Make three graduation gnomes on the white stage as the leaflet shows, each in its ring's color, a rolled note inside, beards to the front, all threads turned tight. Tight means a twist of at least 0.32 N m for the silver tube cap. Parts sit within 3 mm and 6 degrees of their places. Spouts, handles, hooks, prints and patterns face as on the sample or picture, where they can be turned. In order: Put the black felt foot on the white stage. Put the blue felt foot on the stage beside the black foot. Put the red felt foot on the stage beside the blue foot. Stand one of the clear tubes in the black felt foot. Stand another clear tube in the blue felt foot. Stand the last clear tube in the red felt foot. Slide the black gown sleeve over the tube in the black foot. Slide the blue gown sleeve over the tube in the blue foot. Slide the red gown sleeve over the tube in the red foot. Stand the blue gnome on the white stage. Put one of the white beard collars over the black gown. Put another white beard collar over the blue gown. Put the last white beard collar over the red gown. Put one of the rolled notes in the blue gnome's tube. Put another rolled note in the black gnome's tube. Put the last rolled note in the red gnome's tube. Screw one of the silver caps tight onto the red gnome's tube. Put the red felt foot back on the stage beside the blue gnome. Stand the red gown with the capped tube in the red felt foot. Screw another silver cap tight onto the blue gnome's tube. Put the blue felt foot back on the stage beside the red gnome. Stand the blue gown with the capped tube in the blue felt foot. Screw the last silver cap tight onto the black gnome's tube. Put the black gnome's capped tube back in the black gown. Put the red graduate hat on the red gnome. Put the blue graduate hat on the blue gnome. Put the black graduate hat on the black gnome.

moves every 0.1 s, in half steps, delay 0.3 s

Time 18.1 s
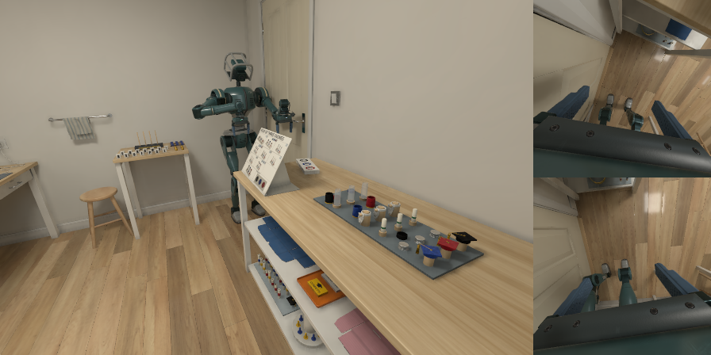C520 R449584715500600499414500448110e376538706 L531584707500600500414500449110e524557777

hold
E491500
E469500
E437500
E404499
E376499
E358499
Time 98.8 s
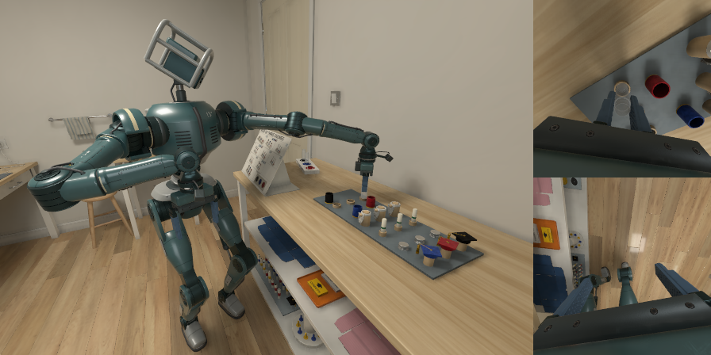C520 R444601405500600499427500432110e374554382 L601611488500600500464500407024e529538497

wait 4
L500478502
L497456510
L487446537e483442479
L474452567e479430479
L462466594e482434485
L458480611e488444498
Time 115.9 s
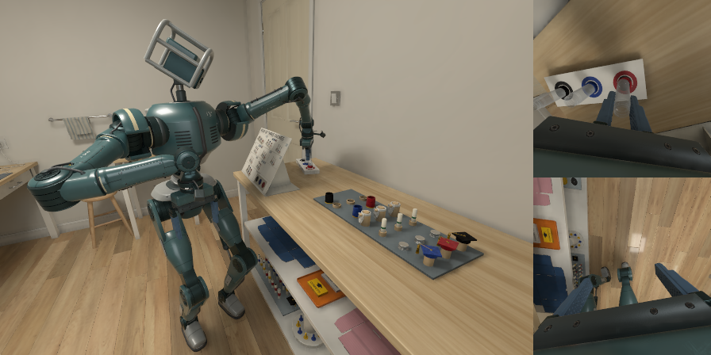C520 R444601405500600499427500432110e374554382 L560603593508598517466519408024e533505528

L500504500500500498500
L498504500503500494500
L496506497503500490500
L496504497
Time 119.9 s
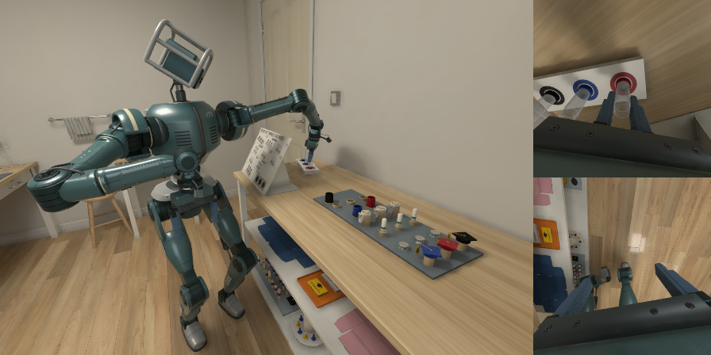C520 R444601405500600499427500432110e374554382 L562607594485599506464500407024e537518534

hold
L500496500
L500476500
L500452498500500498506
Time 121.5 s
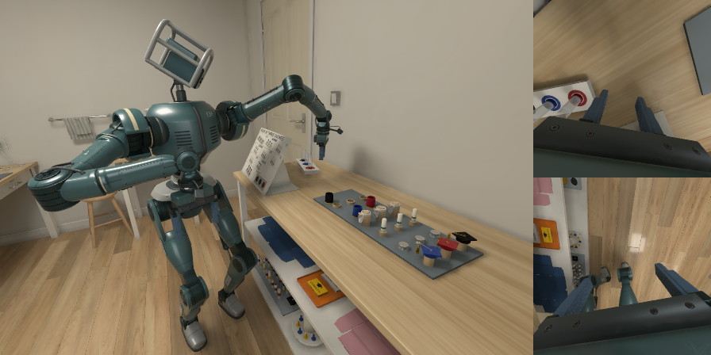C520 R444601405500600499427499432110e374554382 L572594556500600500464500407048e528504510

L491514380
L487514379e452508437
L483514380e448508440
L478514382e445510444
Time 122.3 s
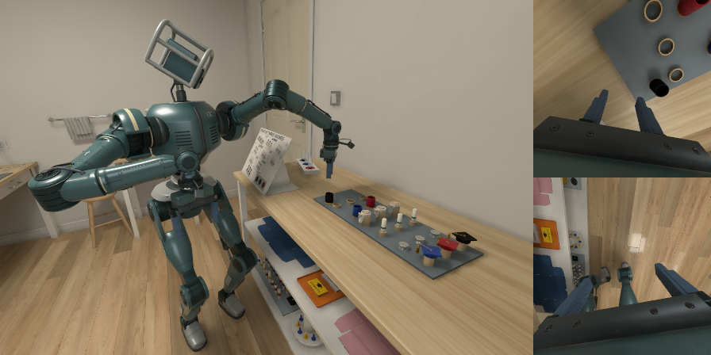C520 R444601405500600499427499432110e374554382 L568600504500600500464500407048e509509480

L489530460
L494530485
L500518498
hold
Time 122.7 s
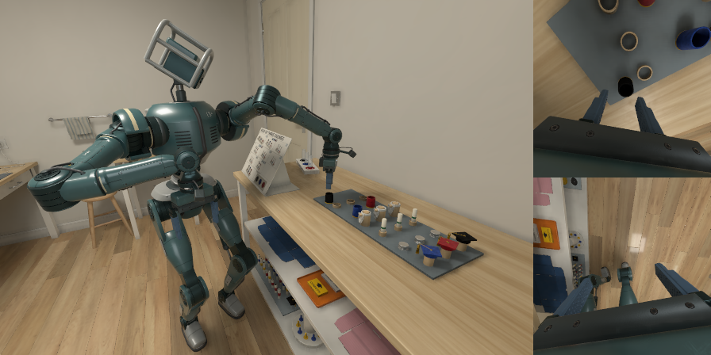C520 R444601405500600499427500432110e374554382 L563605486500600500464500407048e500513472

hold
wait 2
L502516500
L502534500500500498500e514514504
L502540500e512518502
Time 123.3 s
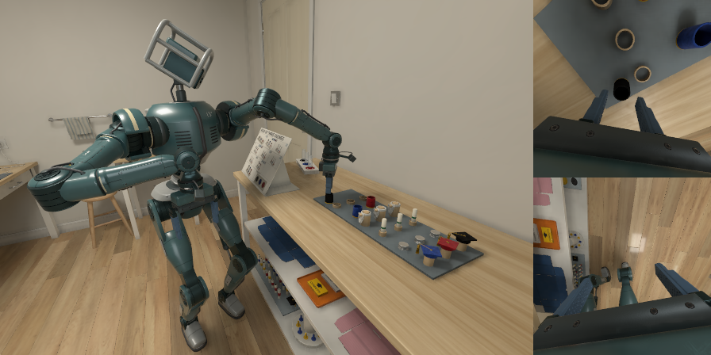C520 R444601405500600499427500432110e374554382 L563608486500600500464500407048e500516471

L500532500e510516501
L500518502e506512501
hold
L500500500
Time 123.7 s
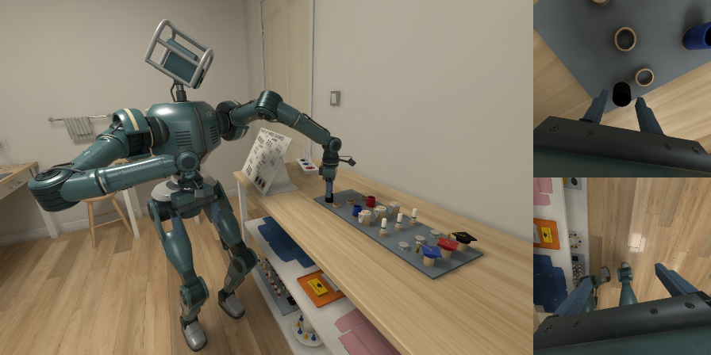C520 R444601405500600499427500432110e374554382 L563614486500600500464500407048e502518471

L500500500500500500482
hold
hold
hold
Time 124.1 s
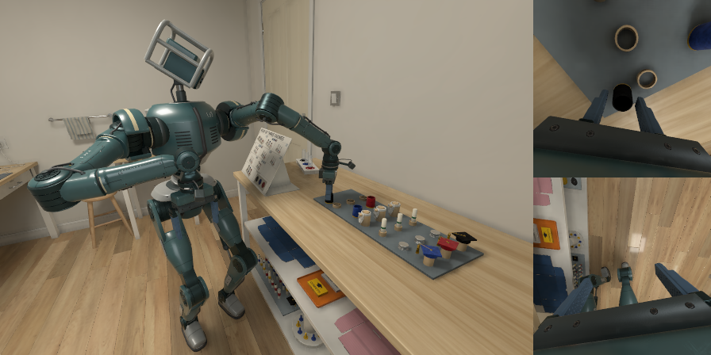C520 R444601405500600499427500432110e374554382 L563616486500600500464500407048e503519471

hold
hold
hold
hold
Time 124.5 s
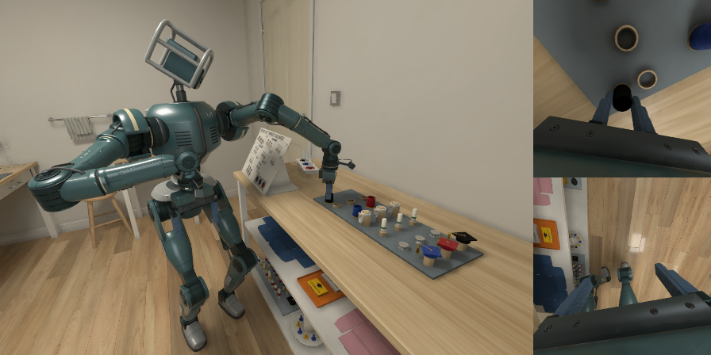C520 R444601405500600499427500432110e374554382 L563616486500600500464500407031e503520471

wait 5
L501480508
L503458523
L510446556
L516450589
L519462610e542464544
L518470618e551468554
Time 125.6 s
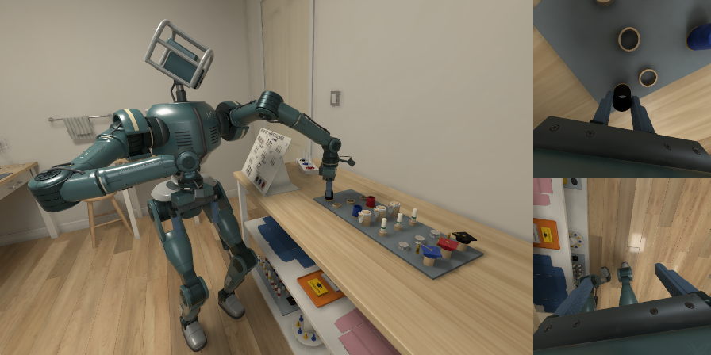C520 R444601405500600499427500432110e374554382 L563612488500600500464500407031e502517472

L517476624e552476558
L515480623e552484562
L513480623e549486566
L511478623e545486569
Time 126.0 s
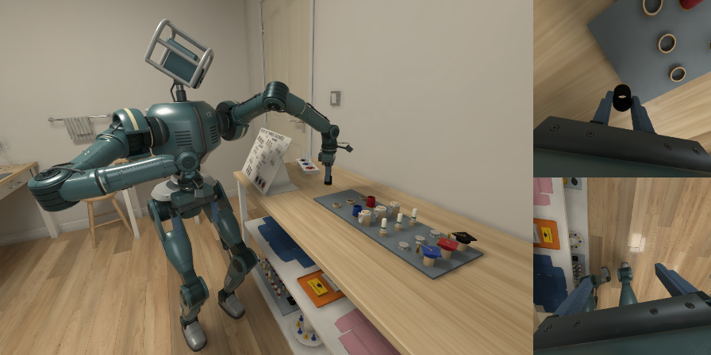C520 R444601405500600499427500432110e374554382 L567603510500600500464500407031e510509481

L507478622e543488571
L503478622e540490576
L501478623
L497480623
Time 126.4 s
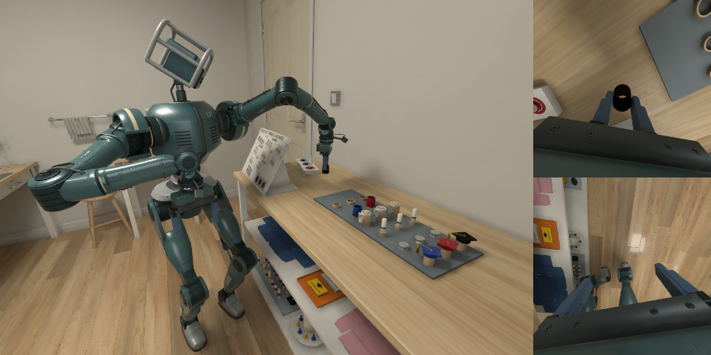C520 R444601405500600499427500432110e374554382 L570599536500600500464500407031e521506495

L495478622
L491478622500500498500e522496588
L489480622499500496500e515494593
L487480623499500496500e511496594
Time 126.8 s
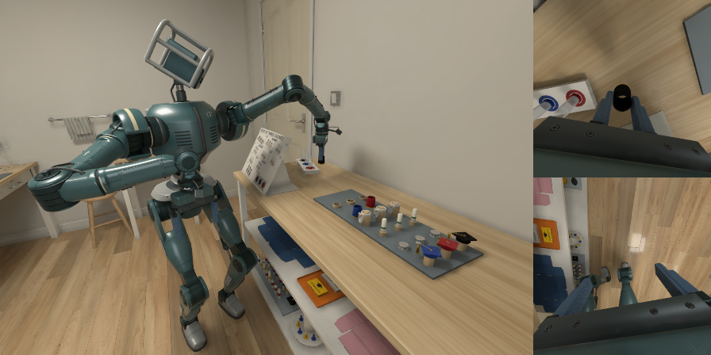C520 R444601405500600499427500432110e374554382 L571594562500600500464500407031e529504511

L485480621499500494500e505498596
L483480621499500492500
L479480620497500492500
L477478620497500492500
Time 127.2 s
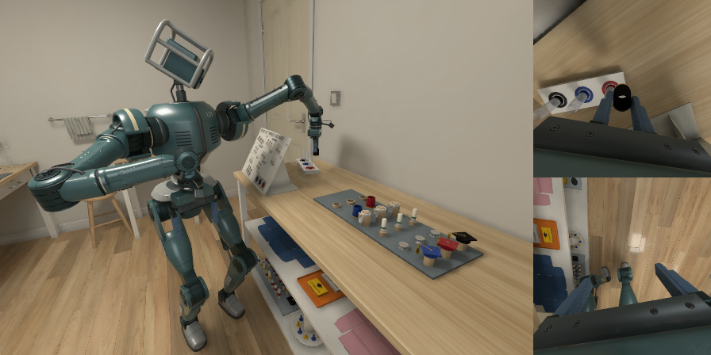C520 R444601405500600499427500432110e374554382 L568589589502600499464500407031e532504531

L475482618497500492500
L476486610499500492500
L481494590499500494500e479526580
L486504567499500494500e481524564
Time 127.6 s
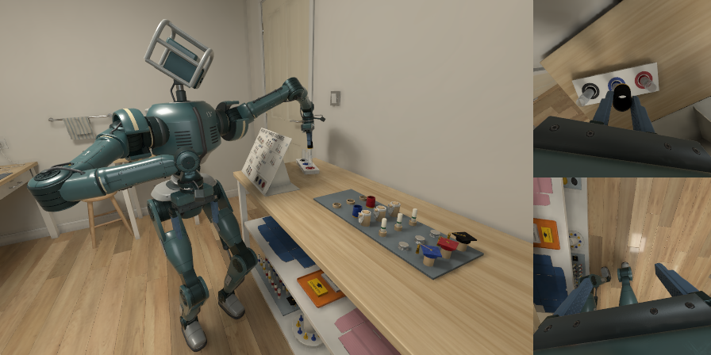C520 R444601405500600499427500432110e374554382 L564585615508600497464500407031e531506552

L492518539e488520539
L496526516500498498500
L499518504
L500506500500500498500
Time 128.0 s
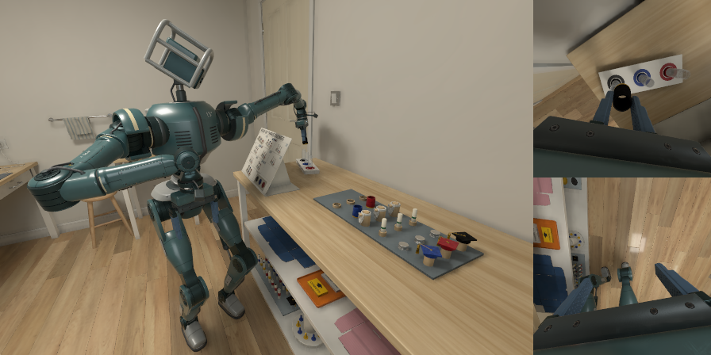C520 R444601405500600499427500432110e374554382 L560583634513599495464500407031e527511569

hold
hold
hold
L495516503
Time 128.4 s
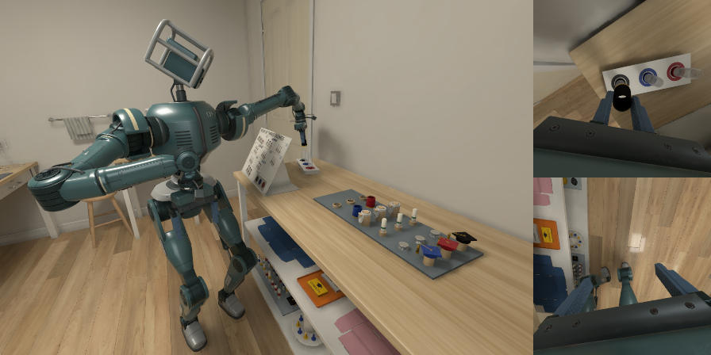C520 R444601405500600499427500432110e374554382 L559587637514599495464500407031e527513572

L493532505
L493534505
L498526502
L498520500
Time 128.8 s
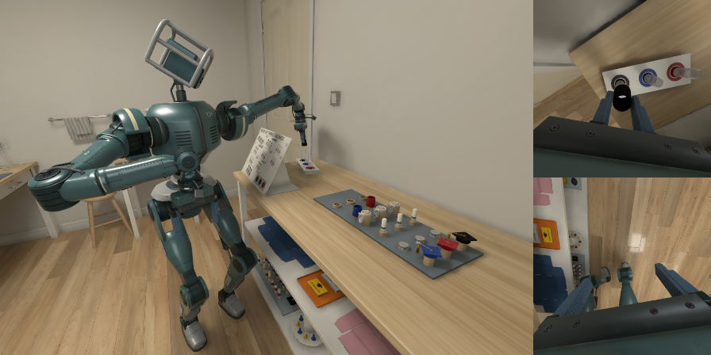C520 R444601405500600499427500432110e374554382 L559588637514599495464500407031e527514572

L498518502
L498514502
L500510500500500502500
L502508498503500507500
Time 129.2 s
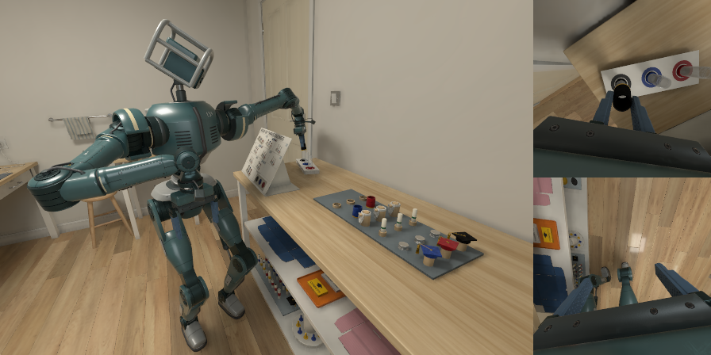C520 R444601405500600499427500432110e374554382 L558594637514599494464500407031e526516574

L504508499505500509500
L506514499506500515500
L504524499507500519500
L504534499506500515500
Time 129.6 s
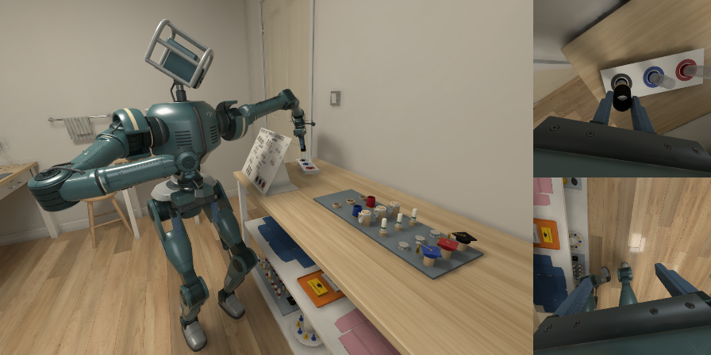C520 R444601405500600499427500432110e374554382 L558596637512599495464500407031e527517574

L504542499
L500540500500500502500
L500532500
L500520500
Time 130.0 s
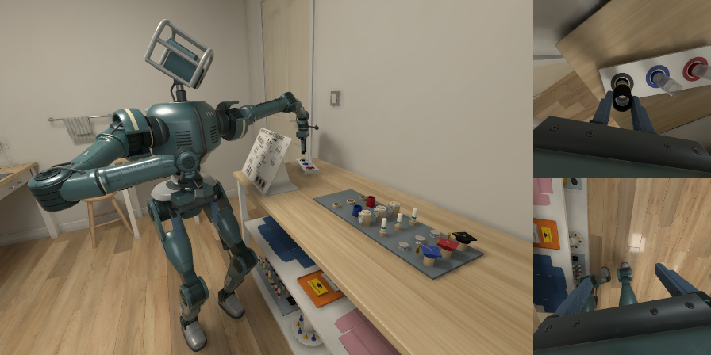C520 R444601405500600499427500432110e374554382 L560601637501600500464500407031e528522573

L500512500
hold
L500502500
hold
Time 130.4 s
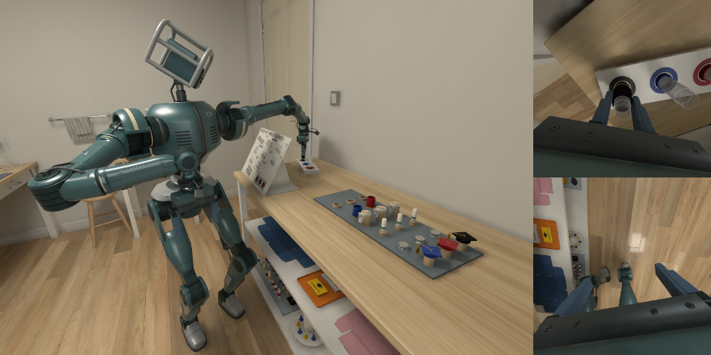C520 R444601405500600499427500432110e374554382 L560608637500600500464500407032e527525576

hold
L500500500500500500517
hold
hold
hold
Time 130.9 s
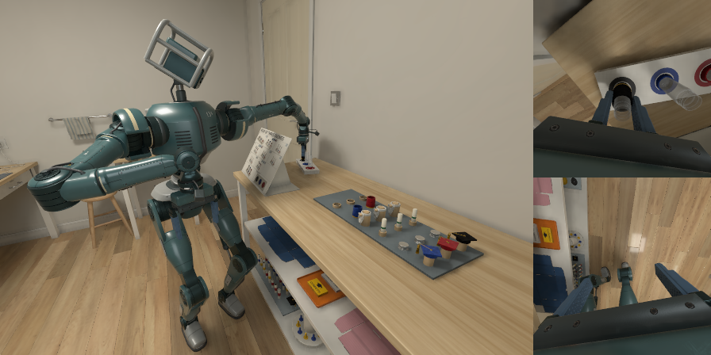C520 R444601405500600499427500432110e374554382 L560609637500600500464500407032e527525576

L500492500
L500478500
L500460498
L500444498
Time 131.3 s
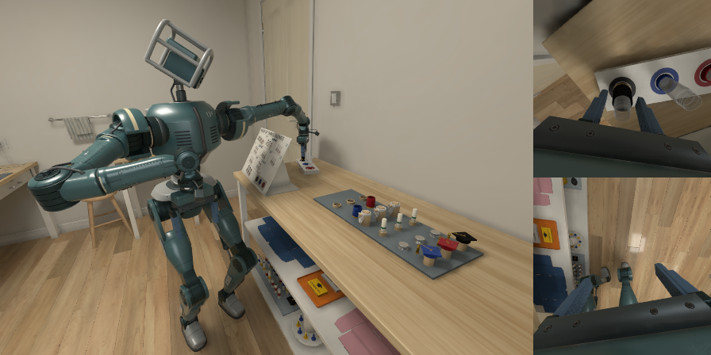C520 R444601405500600499427500432110e374554382 L560609637500600500464500407049e527525576

L500442500e502474488
L500452500e499478492
L500470500e499486496
hold
